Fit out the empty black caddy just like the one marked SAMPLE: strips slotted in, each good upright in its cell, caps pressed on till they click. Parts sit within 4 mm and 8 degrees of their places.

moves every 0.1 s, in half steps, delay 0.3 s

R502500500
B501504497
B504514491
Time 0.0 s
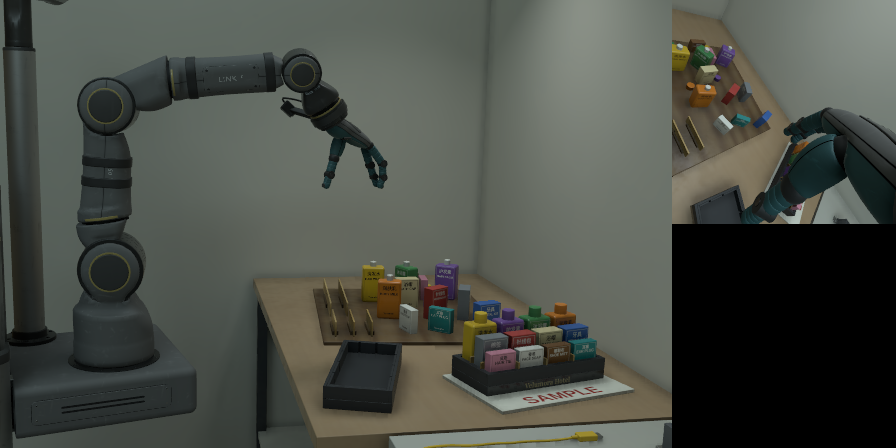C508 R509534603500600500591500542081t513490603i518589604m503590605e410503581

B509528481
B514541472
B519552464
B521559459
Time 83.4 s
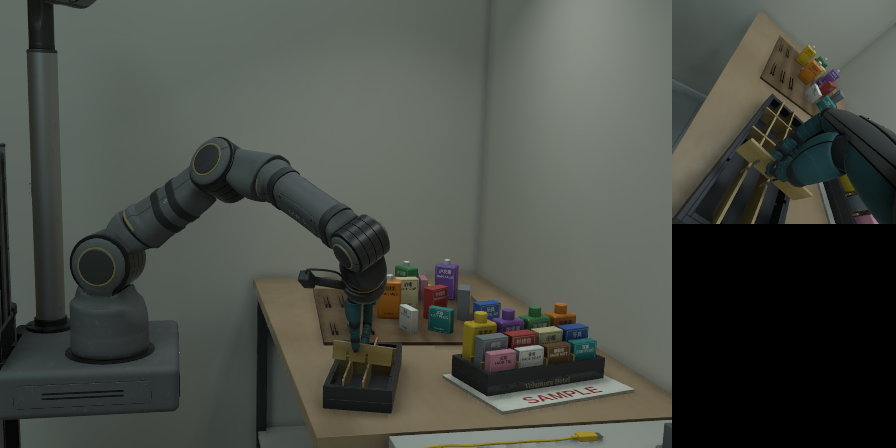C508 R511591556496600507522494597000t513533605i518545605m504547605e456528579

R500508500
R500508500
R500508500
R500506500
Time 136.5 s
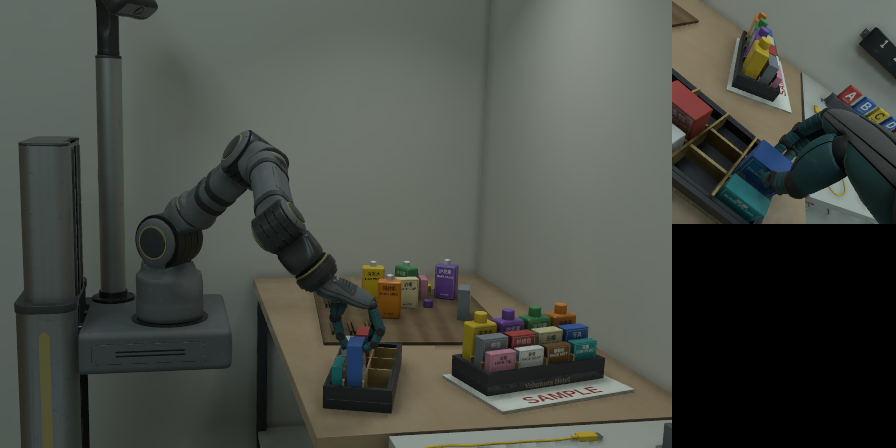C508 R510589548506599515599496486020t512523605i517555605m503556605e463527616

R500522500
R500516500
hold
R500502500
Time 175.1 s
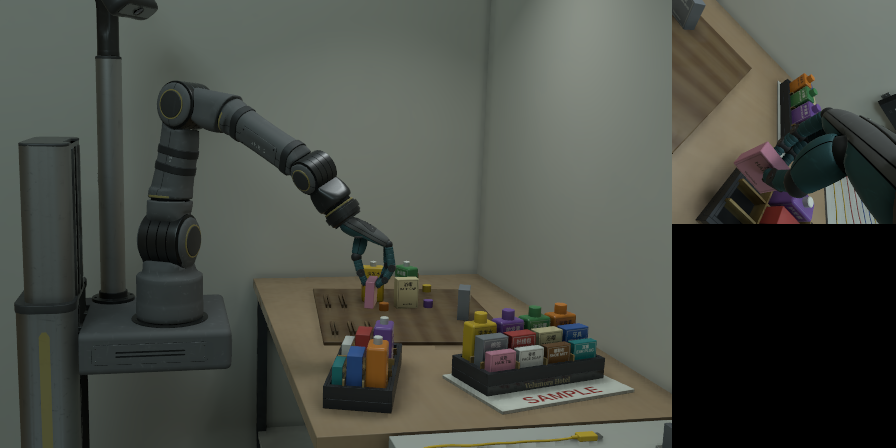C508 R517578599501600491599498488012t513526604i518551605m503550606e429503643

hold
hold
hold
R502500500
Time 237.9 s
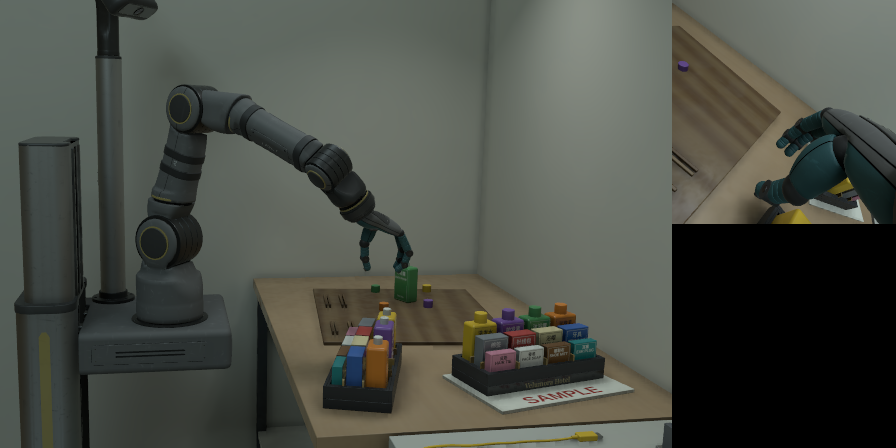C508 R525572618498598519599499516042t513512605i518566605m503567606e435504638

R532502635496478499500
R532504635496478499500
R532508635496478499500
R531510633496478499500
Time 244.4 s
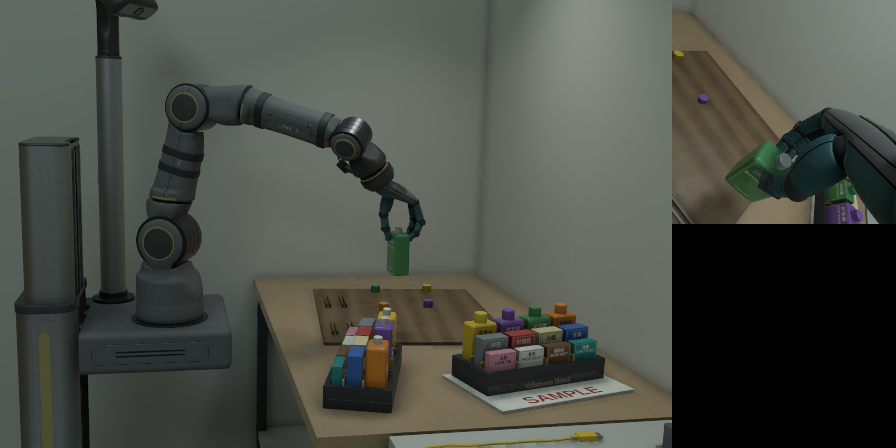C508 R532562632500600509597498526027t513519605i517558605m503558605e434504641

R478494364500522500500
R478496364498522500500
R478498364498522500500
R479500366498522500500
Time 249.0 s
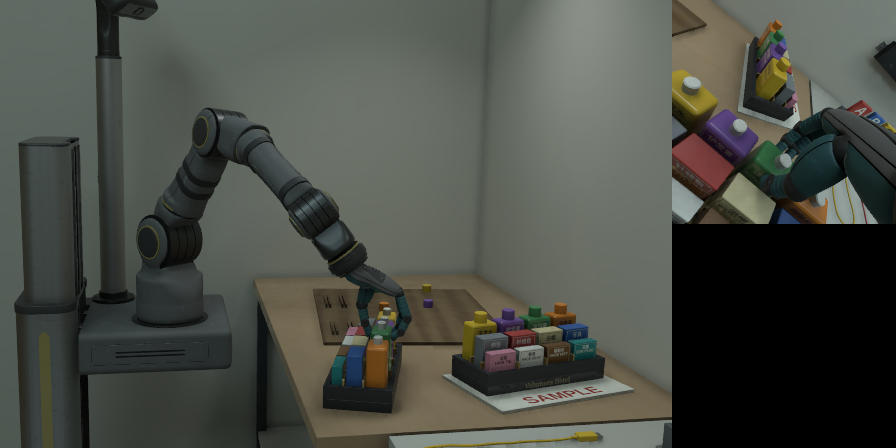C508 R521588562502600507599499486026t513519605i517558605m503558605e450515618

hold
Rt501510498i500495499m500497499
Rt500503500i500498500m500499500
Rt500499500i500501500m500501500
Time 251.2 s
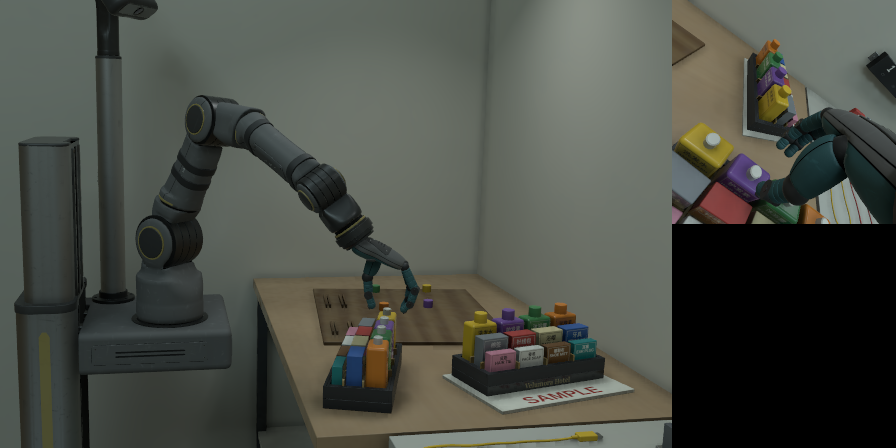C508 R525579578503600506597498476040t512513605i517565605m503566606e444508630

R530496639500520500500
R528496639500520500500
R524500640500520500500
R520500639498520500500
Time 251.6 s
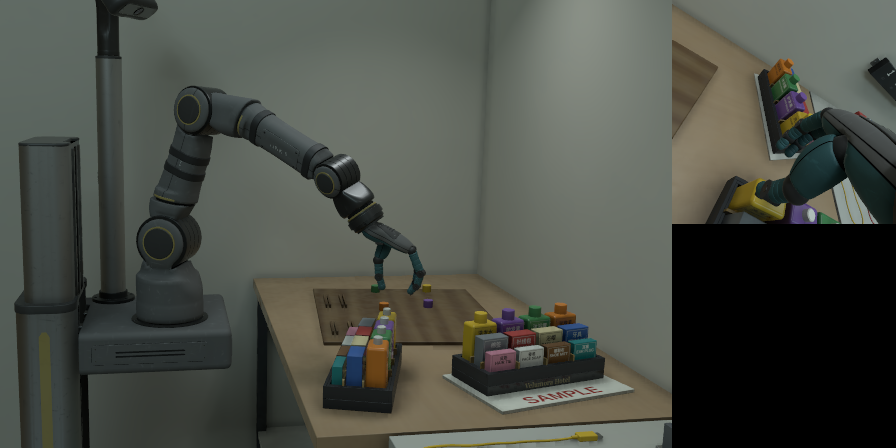C508 R530577602503600504593499464040t512513605i517565605m503566606e438505640

R516502639498520502500
R512502640500520500500
R508504640500520500500
R506506639500520500500
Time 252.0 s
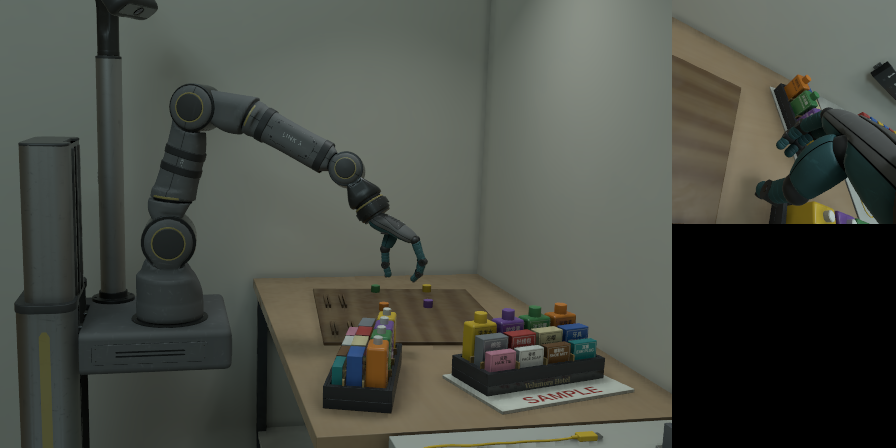C508 R534577623503600503589499455040t512513605i517565605m503566606e435504643

R502508641500520502500
R500510639500520502500
R496512640500520502500
R494512638498520500500
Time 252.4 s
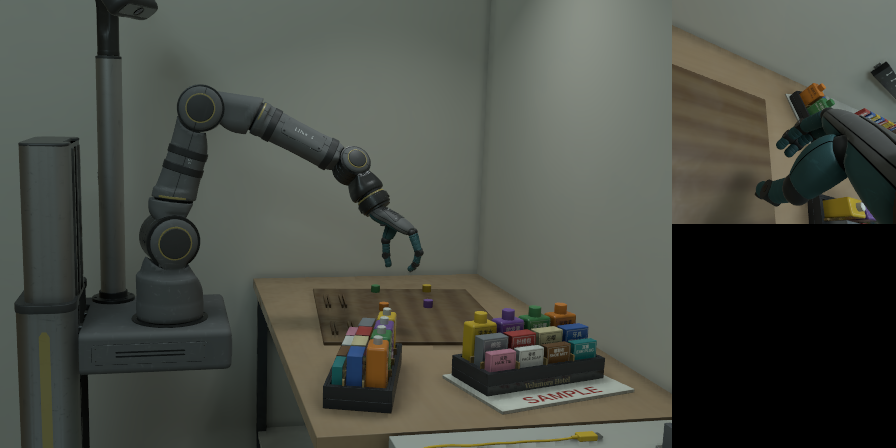C508 R535578650503600502583499444040t512513605i517565605m503566606e438505650

R490516639498520502500
R487520637498522502500
R485524637500522502500
R485528635500522502500
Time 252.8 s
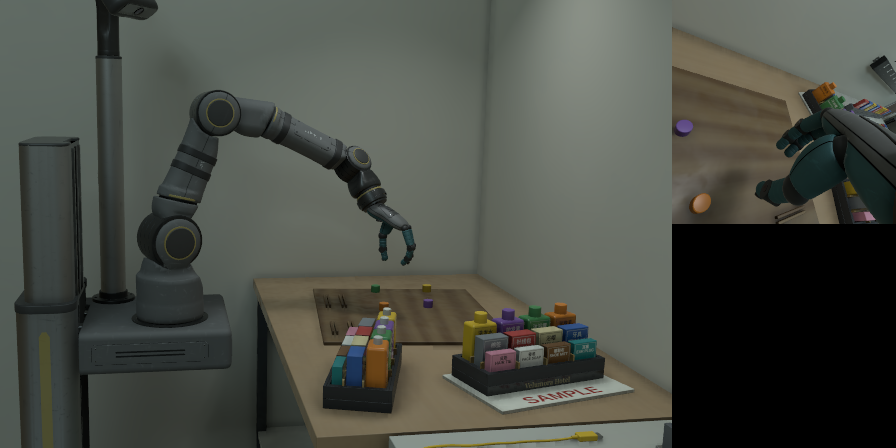C508 R534580674502600501575499434040t512513605i517565605m503566606e443508658

R483534634500522502500
R482544630500522502500
R483554618500520500500
R484562599500518500500
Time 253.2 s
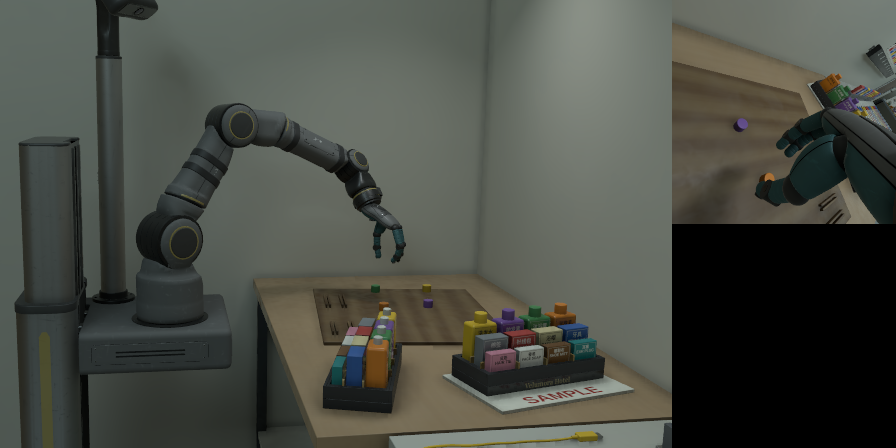C508 R531585698501600500566500425040t512513605i517565605m503566606e450516671

R490566570500512500500
R494564543500508500500
R497546521
hold
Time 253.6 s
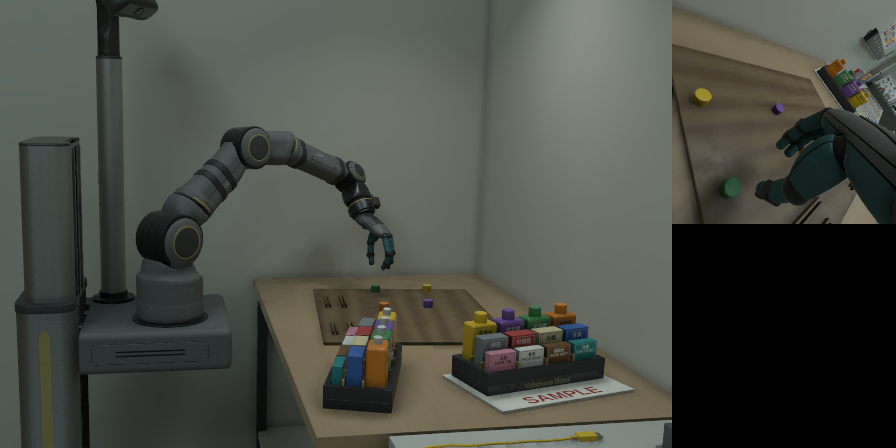C508 R528595716500600500557499418040t512513605i517565605m503566606e455529683

hold
hold
hold
hold
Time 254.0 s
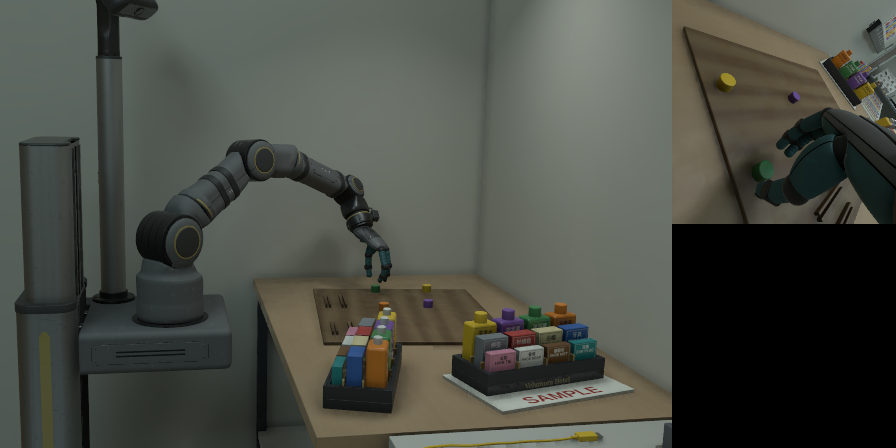C508 R527601719501600500556499417040t512513605i517565605m503566606e457533686

hold
R501498494
hold
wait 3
R500510498502500502500t500506500i501495500m501494500
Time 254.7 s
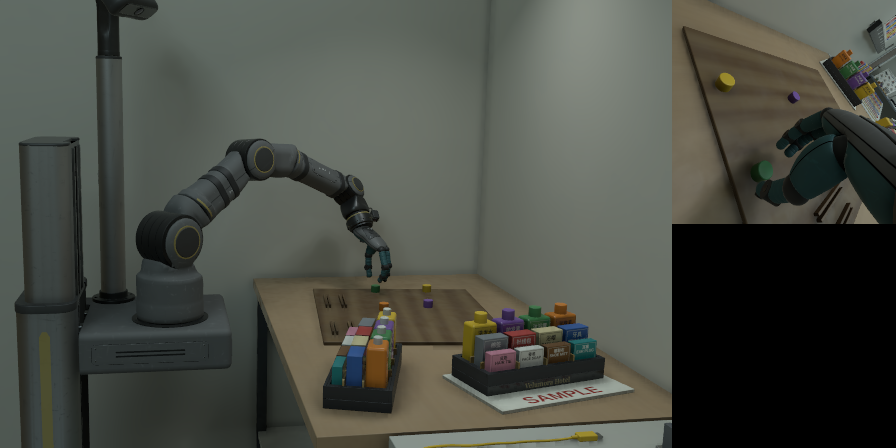C508 R528601718500600500556499417040t512513605i517565605m503566606e456532686

R500518498t500506499i500497500m501498499
R500526498t500503500m500498500
R500524500t500502500i500499500m500499500
R500524500t501506499i500496499m500497499
R502520498t500501500i500499500m500499500
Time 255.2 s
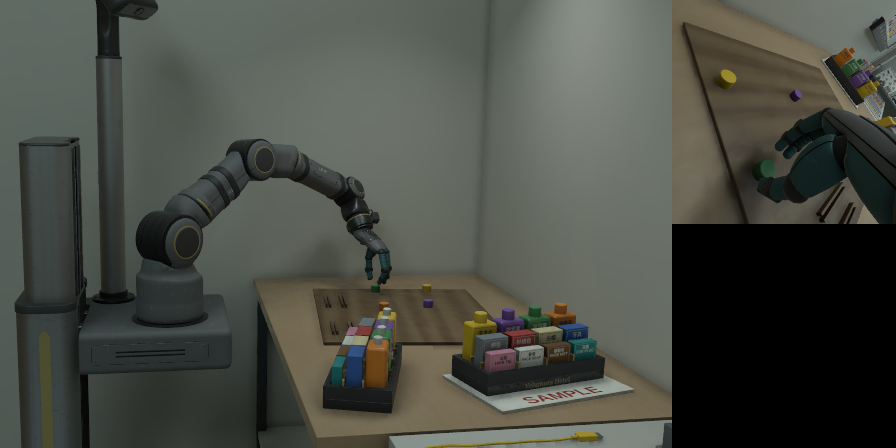C508 R527603718500600500556501417033t513517604i517562605m504563605e457533686

R502514498m500499500
hold
Rm500499500
hold
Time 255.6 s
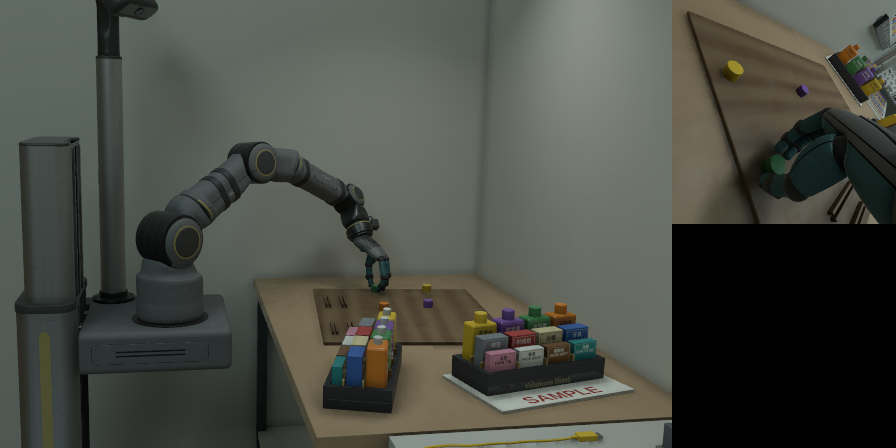C508 R528607718500600500556501417029t513519604i517560605m503562605e457534687

hold
Rt500505500i500495500m500495500
hold
Rt500505500i500495500m500495500
Rt500505500i500495500m500495500
Rt500504500i500495500m500495500
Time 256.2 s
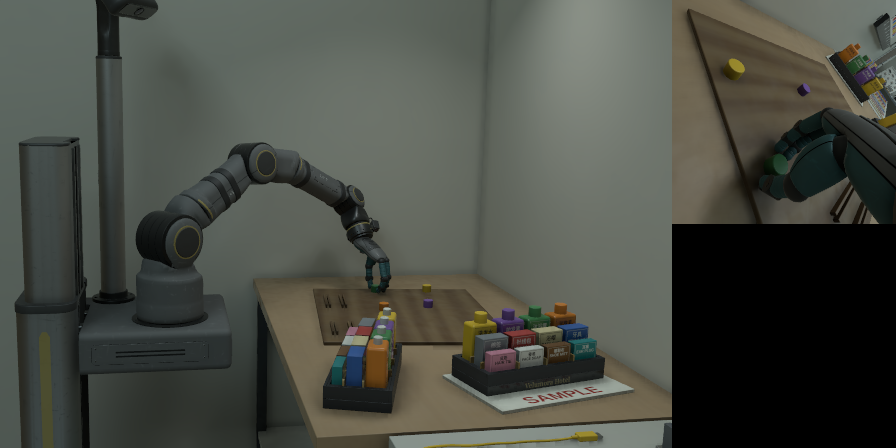C508 R528607719500600500556501417025t513521605i517558605m504558605e457534687

Rt500505500i500495500m500495500
Rt500502499i500499499m500499499
Rt500503499i500499499m500500499
R500490498
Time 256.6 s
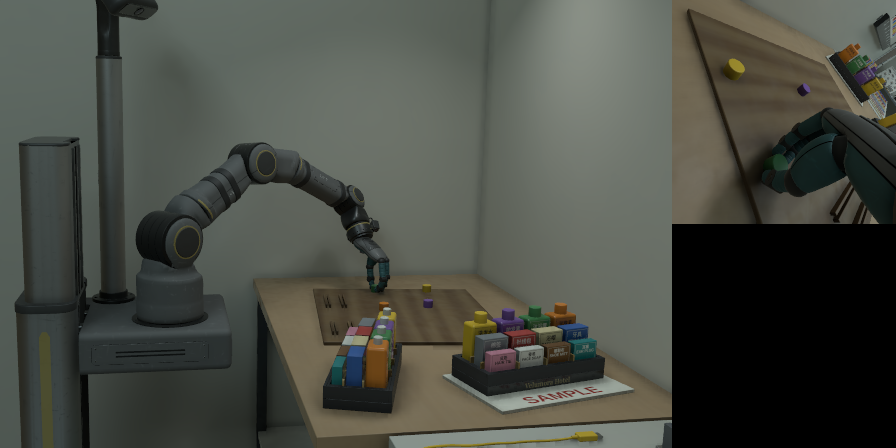C508 R528607719500600500556501417016t513525605i517553606m503553606e457534687

R499474496
R501454490t500503499
R501436478
R502424455
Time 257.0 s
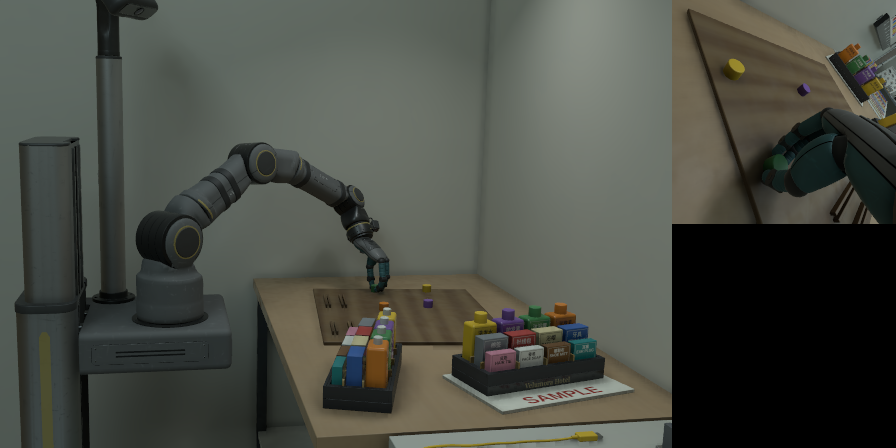C508 R528607719500600500556501417016t513525605i518553605m503554605e457534687

R504418429
R504422402
R504430384
R502440374
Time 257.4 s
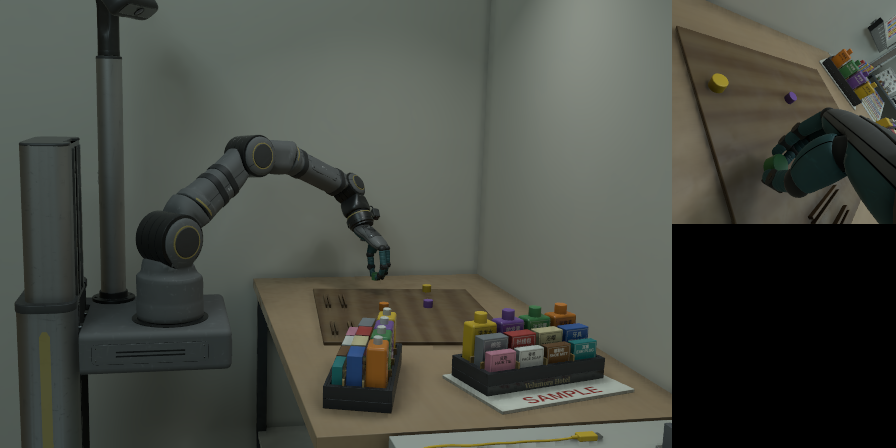C508 R528598716500600501556501417016t513525604i518553605m503554605e456529684

R501450368
R503458364498498500500
R502466362
R502470360
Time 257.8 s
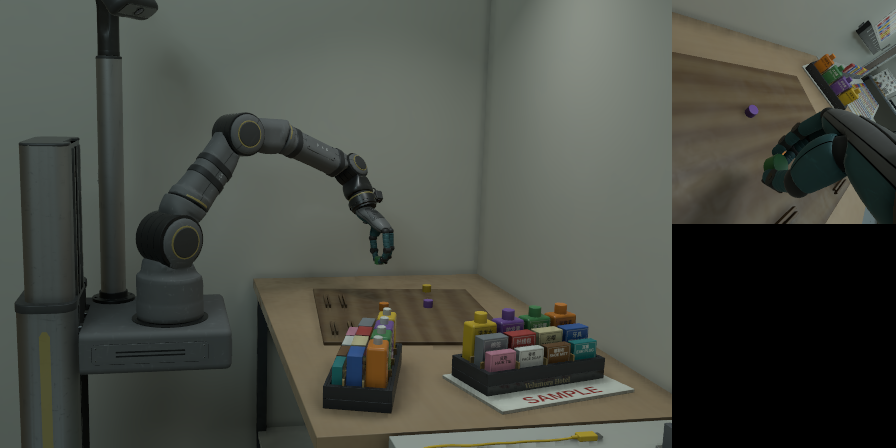C508 R528585695500600501556501417016t513525604i518553605m503554605e449515670

R500474361
R500478361
R500480361
R498484361500498500500
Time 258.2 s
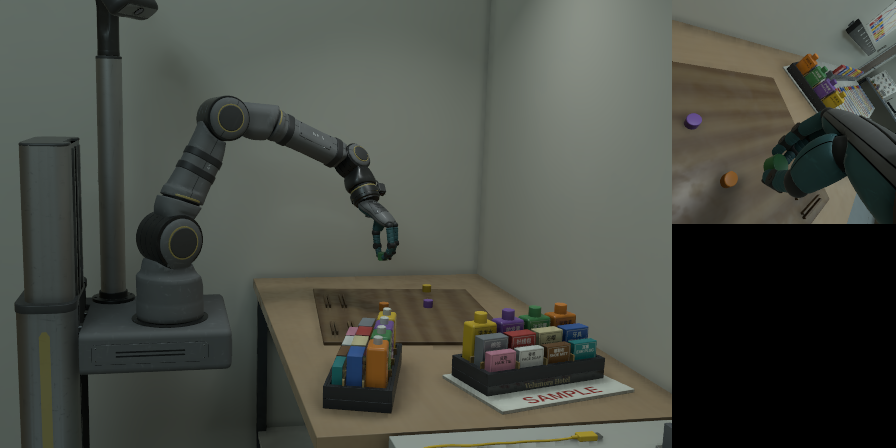C508 R528579672500600500557500418016t513525604i518553605m503554605e442508659

R498486359
R496488359
R494490359
R494492359
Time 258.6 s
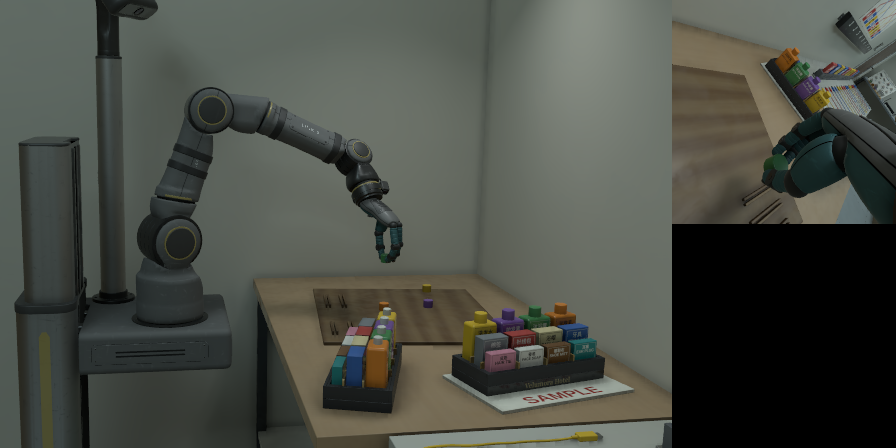C508 R528576651500600500557500418016t513525604i518553605m503554605e438506652

R492494360
R492496360500498500500
R490496360
R488500360
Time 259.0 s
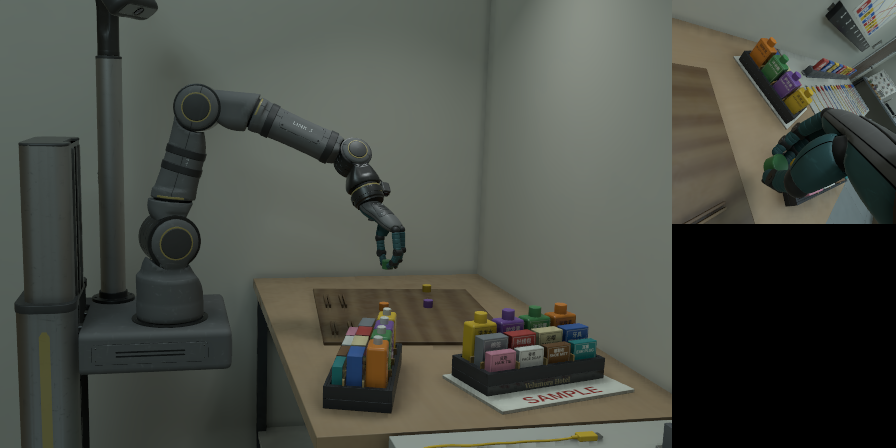C508 R527574624500600501558501418016t513525604i518553605m503554605e435504646

R486502361
R486506361
R486508361
R487512365498498500500
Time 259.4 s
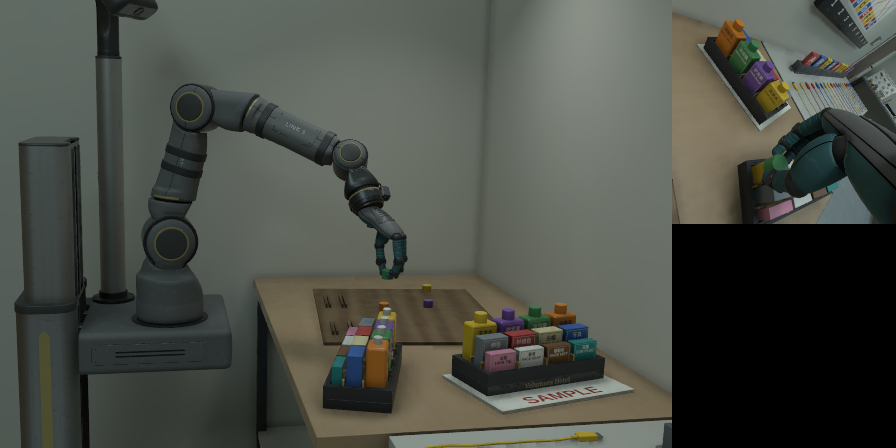C508 R525573600500600501559501419016t513525604i518553605m503554605e437505643

R486516373
R486522391
R488528415
R492526443
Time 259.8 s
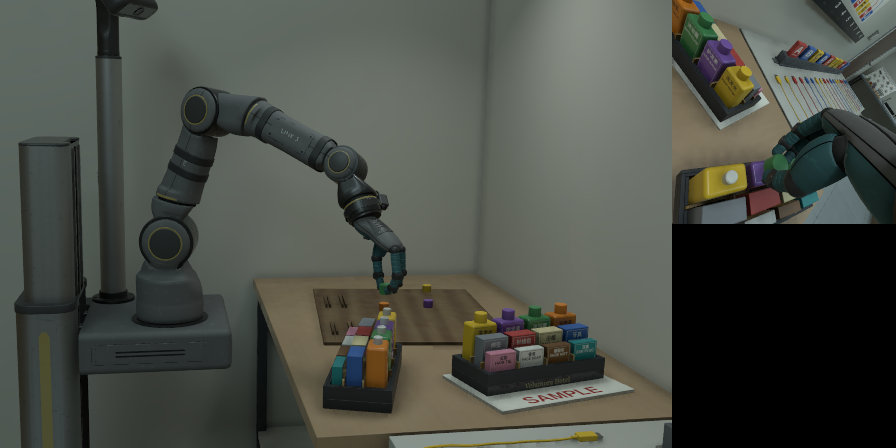C508 R523575576500600501559501419016t513525604i518553605m503554605e445507638

R498518470
hold
hold
hold
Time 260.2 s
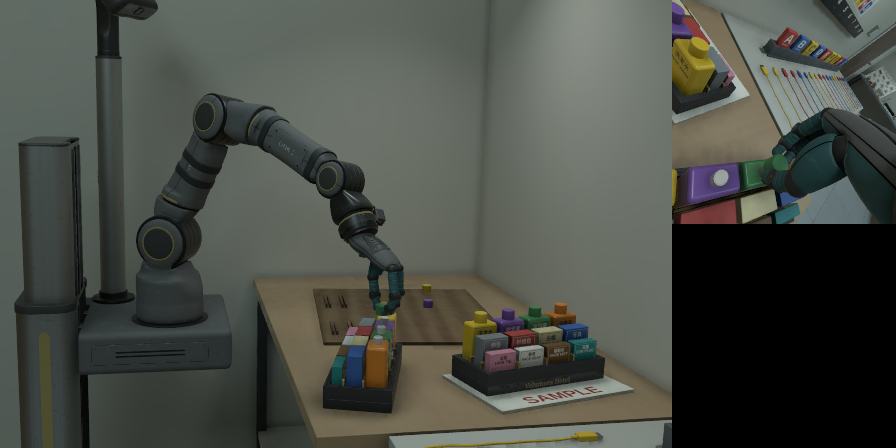C508 R521580562499600500559501419016t513525604i518553605m503554605e449510633

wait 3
R500500502
R501500504
hold
hold
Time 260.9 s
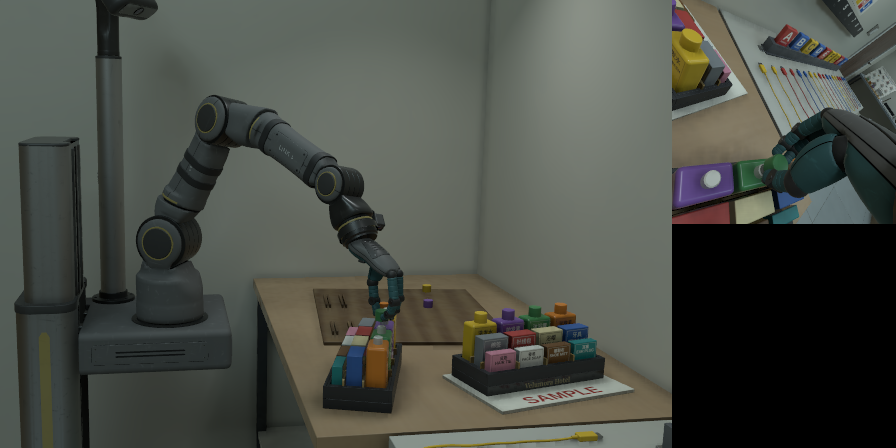C508 R521580562500600500559500419016t513525604i518553605m503554605e449510633

hold
R502504502499500504500
R503508504497500508500
R503512504
R502512502
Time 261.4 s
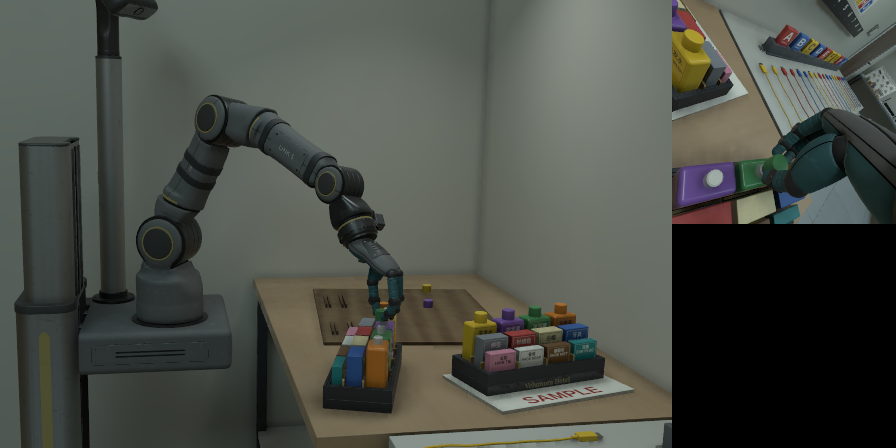C508 R521580562500600500559500419016t513525604i518553605m503554605e449510633

R500510498
R499510496
R499508496
R502506500
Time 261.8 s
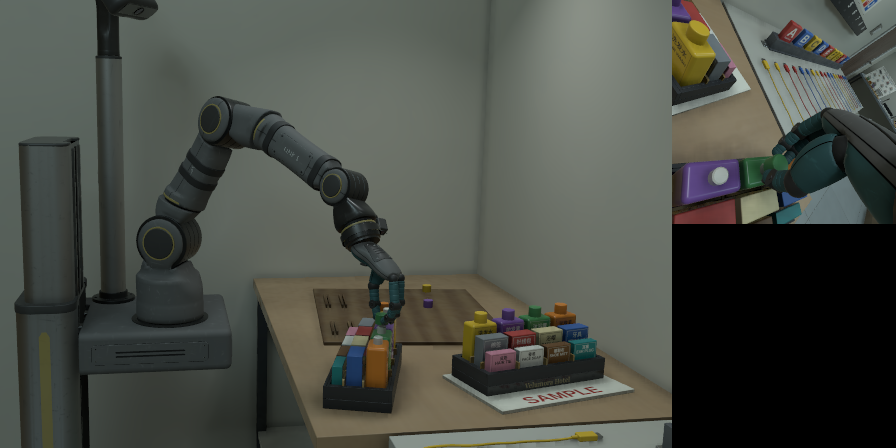C508 R521582562496600499559502419016t513525604i518553605m503554605e451511633

hold
R500502502
hold
R500500500
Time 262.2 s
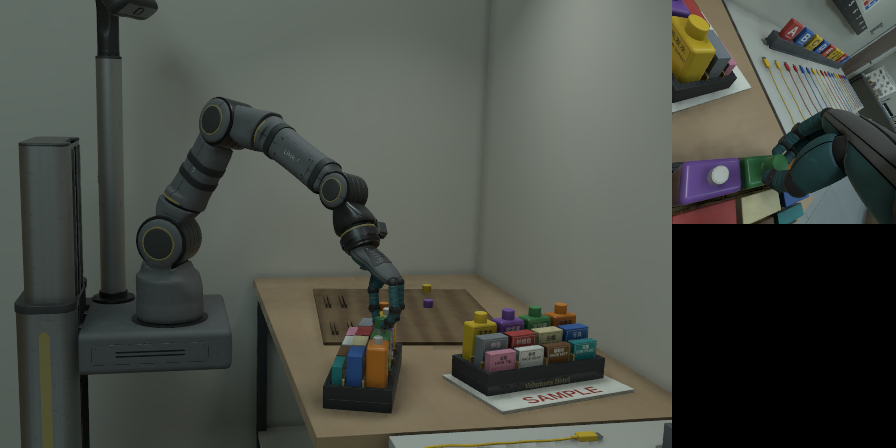C508 R521583562496600499559501419016t513525604i518553605m503554605e451511633

hold
hold
R500504500
R500506500
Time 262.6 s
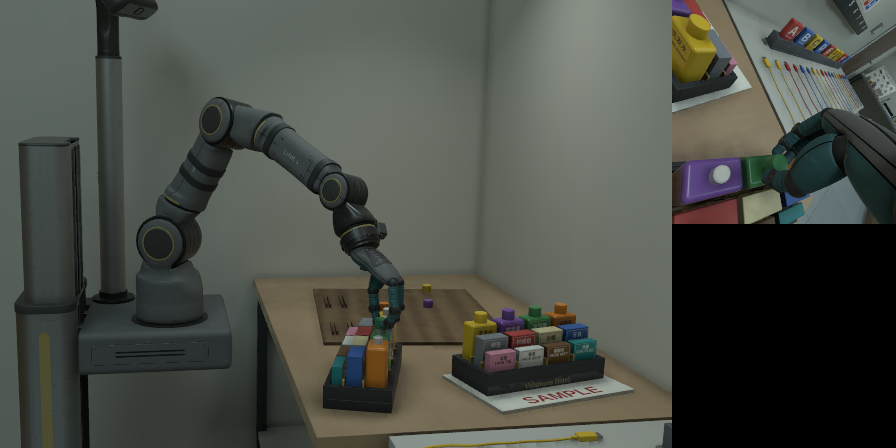C508 R521584562496600499559501419016t513525604i518553605m503554605e451511633

R500508500
hold
hold
hold
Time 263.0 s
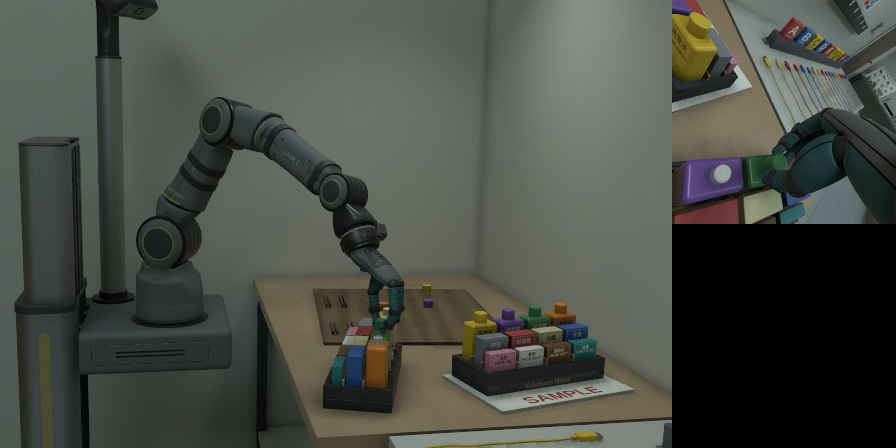C508 R521584562496600499559501419016t513525604i518553605m503554605e451511633

Rt500502500i500499500
Rt500501500
Rt500499500i500501500m500501500
Rt500499500m500502500
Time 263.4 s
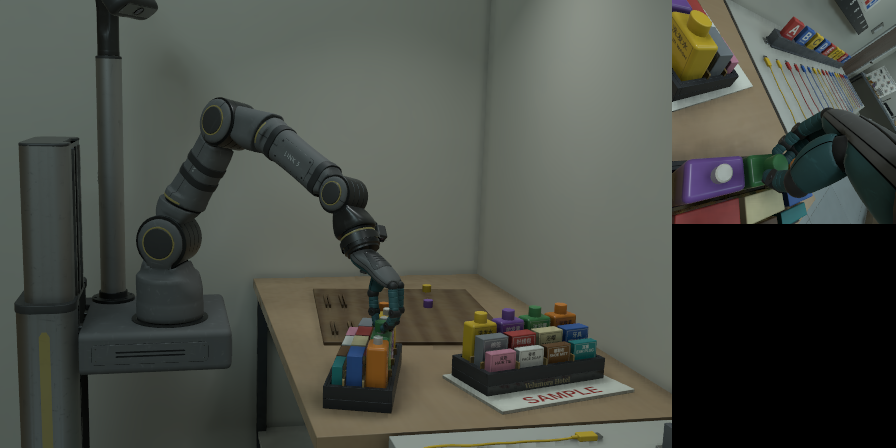C508 R521585562496600499559502419016t513525604i518553605m503554605e452511633

Rt500498500i500502500m500503500
Rt500497500i500503500m500503500
Rt500494500i500506500m500505500
hold
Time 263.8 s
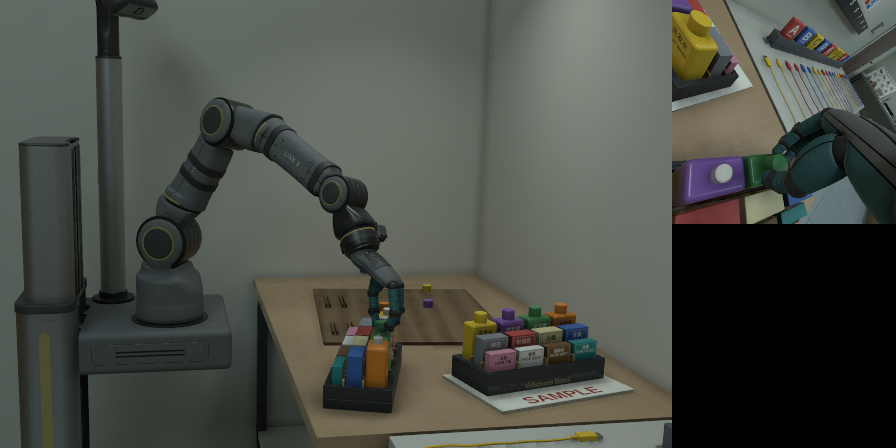C508 R521585562496600499559501419018t513524605i518555605m503555605e452511633

hold
hold
R500496502
R500484502
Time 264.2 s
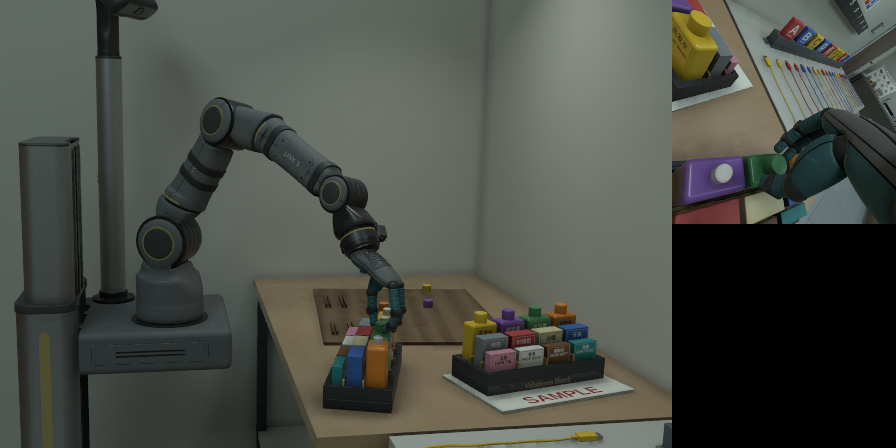C508 R521585562496600499559501419030t513518605i518560605m503560605e452511633

R501468504
R503462522
R505464548
R507474580
R509484604
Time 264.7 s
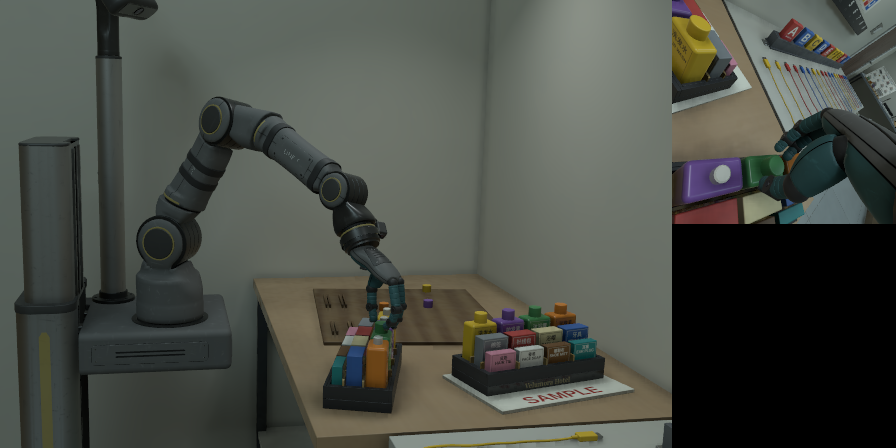C508 R521582563496600499559502419030t513518605i518561605m503561605e450510634

R509492622502502500500
R511496630502502498500
R511500634
R511502634
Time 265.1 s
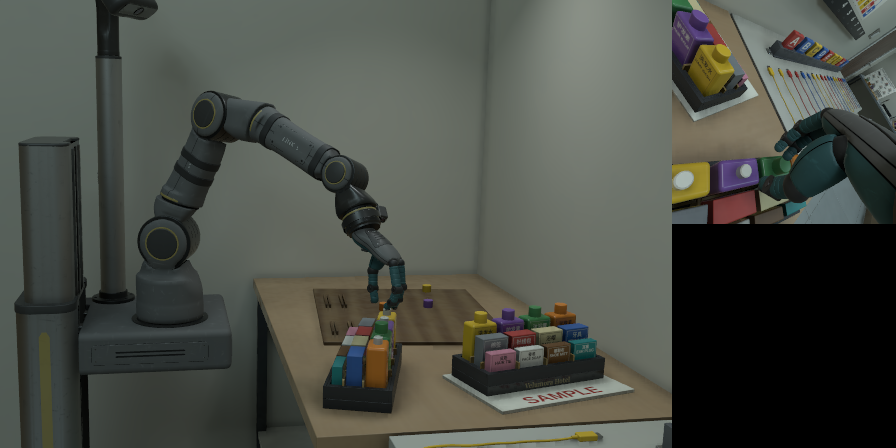C508 R522577576496600499559501419030t513518605i518561605m503561605e444507640

R511504634
R511506634500502500500
R511508632
R511510634502502500500
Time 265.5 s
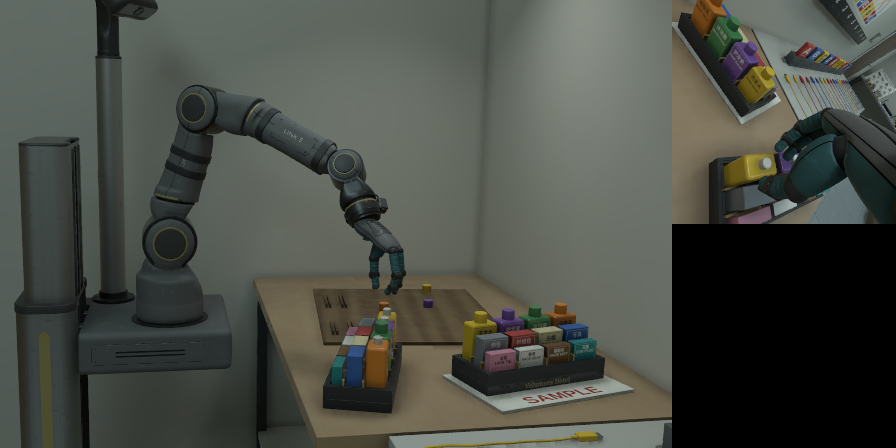C508 R524577599498600499559501419030t513518605i518561605m503561605e437505644

R511512632502502498500
R511516632
R511520632
R511522632
